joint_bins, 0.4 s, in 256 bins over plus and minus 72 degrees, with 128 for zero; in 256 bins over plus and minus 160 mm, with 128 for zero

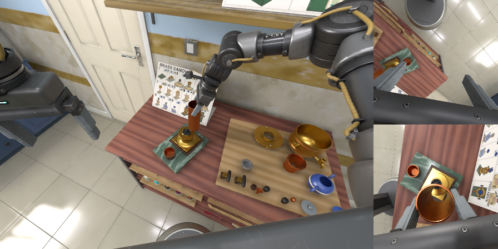R joints 107 22 -119 90 -45 19 -96, 598 -109 1077, 7 36 -93, 98 -18 0, 58. L joints 143 36 -96 138 -72 48 -162, 325 208 1302, 0 0 -100, 0 100 0, 110. Torso joints 844. Camera 127 -10 1536, 64 -9 -77, -13 -99 0

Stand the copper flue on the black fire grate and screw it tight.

126 120 127 118 129 135 117 110 128 128 128 128 128 128 128 255 128
